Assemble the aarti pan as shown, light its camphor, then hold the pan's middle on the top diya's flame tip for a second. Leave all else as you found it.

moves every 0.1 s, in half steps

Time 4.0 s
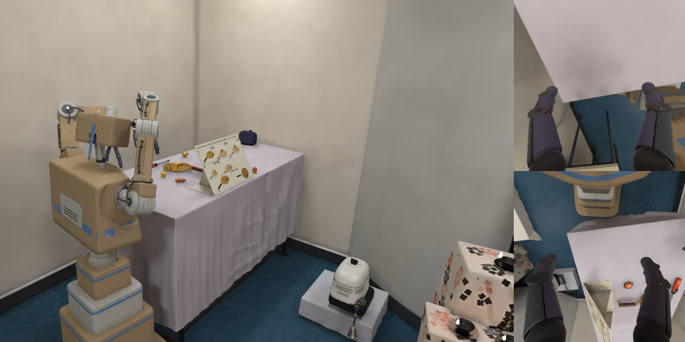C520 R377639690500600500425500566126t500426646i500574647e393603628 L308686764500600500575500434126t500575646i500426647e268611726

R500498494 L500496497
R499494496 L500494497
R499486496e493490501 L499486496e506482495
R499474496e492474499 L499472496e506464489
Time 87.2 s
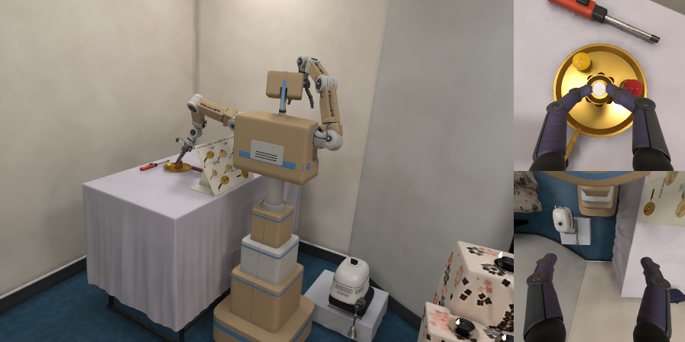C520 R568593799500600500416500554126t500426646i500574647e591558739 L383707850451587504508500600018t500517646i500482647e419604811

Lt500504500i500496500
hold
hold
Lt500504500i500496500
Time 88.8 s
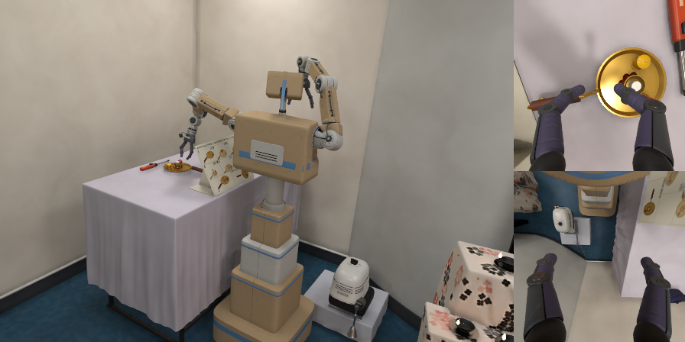C520 R568593799500600500416500554126t500426646i500574647e591558739 L397693835476595477427498569044t500530646i500470647e420595807

L552486471516394488500
L550492475519394491500
L548496476519394494500
L543504479520394499500
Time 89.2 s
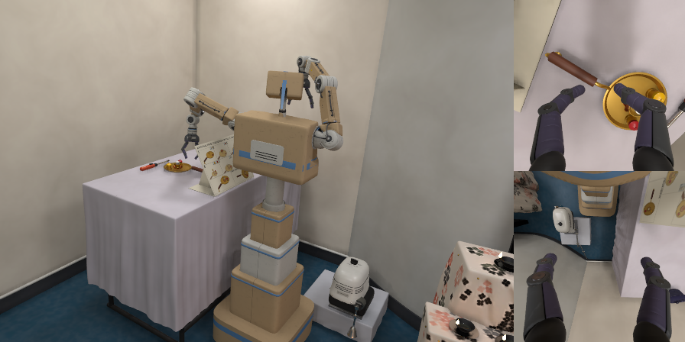C520 R568593798500600500416500554126t500426646i500574647e591558739 L409692830500599483401498490044t500530646i500470647e416593797

L537512484520396501500
L528518486518402506500
L521520490515408508500
L513520494511426506500
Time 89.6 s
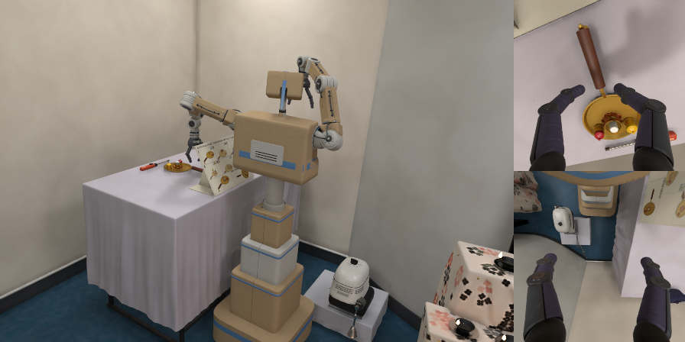C520 R568593798500600500416500554126t500426646i500574647e591558739 L414697828502600497430499428044t500530646i500470647e413596785

L509514495507452505500
L505510496504474505500
L503508497
L502504496
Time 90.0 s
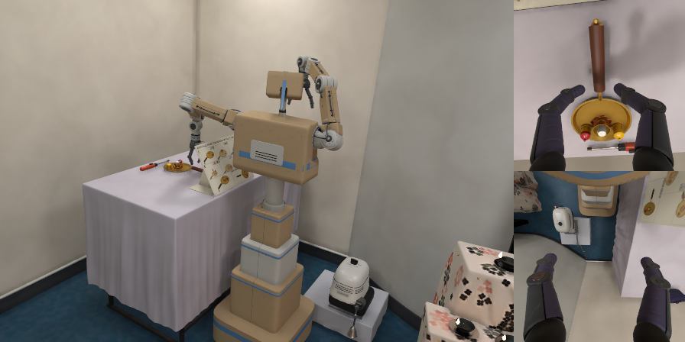C520 R568593799500600500416500554126t500426646i500574647e591558739 L415699828500600500443500418044t500530646i500470647e412598783

L502502496500500500500
L500500497
L500500497
hold
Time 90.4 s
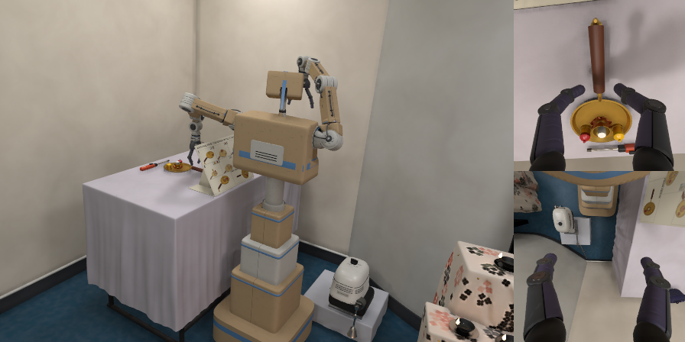C520 R568593799500600500416500554126t500426646i500574647e591558739 L414700828500600499443499418044t500530646i500470647e412598784

hold
hold
L502510499
L502522499502500499500e495520507
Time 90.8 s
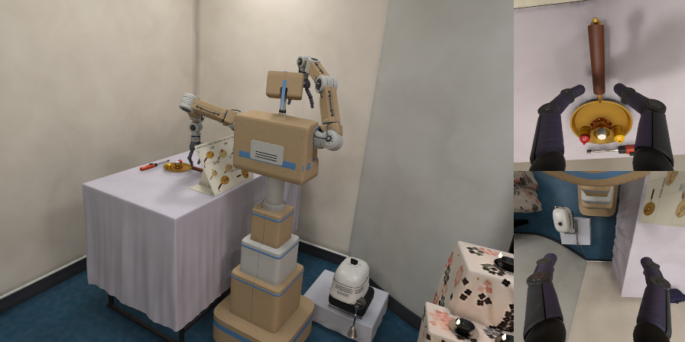C520 R568593798500600500416500554126t500426646i500574647e591558739 L415702828500600499443499418044t500530646i500470647e412599784

L500528500
L502528499
L502526499
L502518499
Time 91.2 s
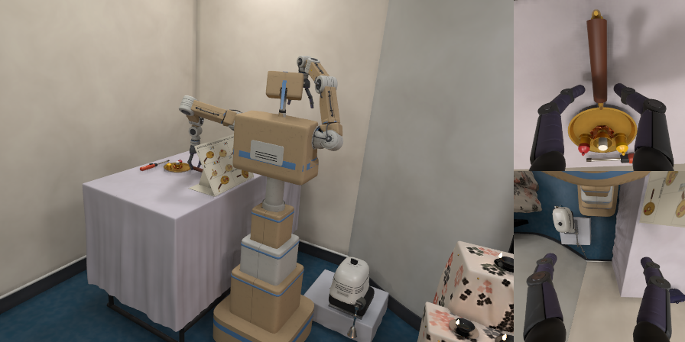C520 R568593799500600500416500554126t500426646i500574647e591558739 L415708828501600500443500418044t500530646i500470647e411603786

L502510496
hold
hold
Lt500494500i500507500
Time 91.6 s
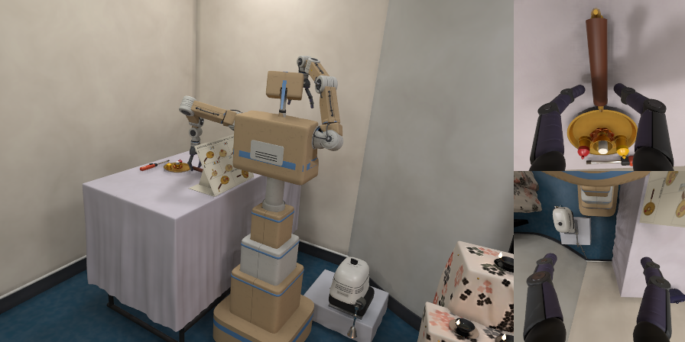C520 R568593799500600500416500554126t500426646i500574647e591558739 L415709828501600500443500418043t500530646i500470647e411603787

Lt500488500i500513500
Lt500488500i500513500
Lt500488500i500512499
Lt500497499i500506498
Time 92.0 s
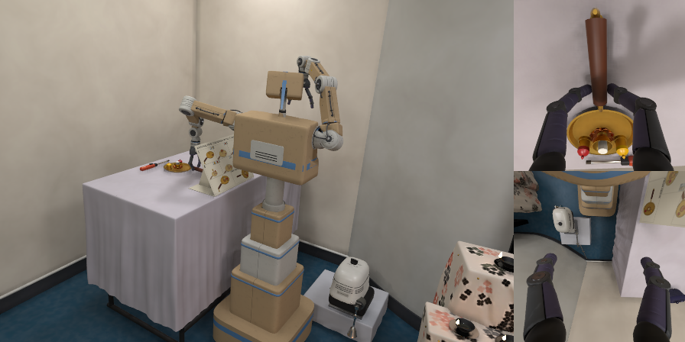C520 R568593799500600500416500554126t500426646i500574647e591558739 L415709828500600500443500418020t500519647i500482647e411603787

Lt500493496i500512494
Lt500487493i500520490
Lt500486494i500521491
Lt500485494
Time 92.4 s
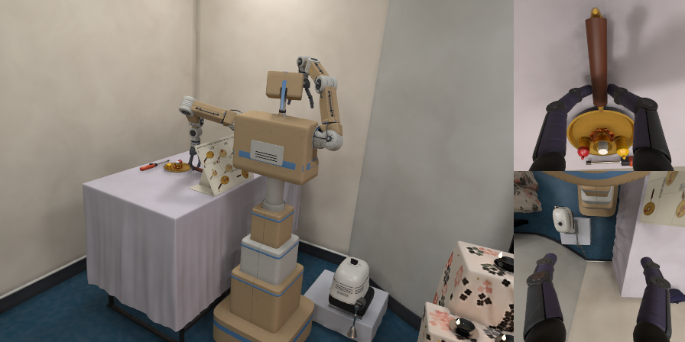C520 R568593799500600500416500554126t500426646i500574647e591558739 L415710828501600500443500418018t500518645i500483646e411603787

hold
hold
Lt500486495i500521491
hold
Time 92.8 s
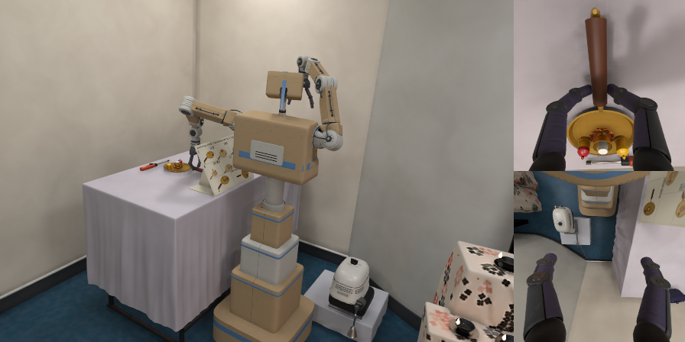C520 R568593799500600500416500554126t500426646i500574647e591558739 L415710828501600500443500418018t500518645i500483646e411603787

L496496493500502500500
L491496487500508500500
L483494478501516502500
L477496470501522502500
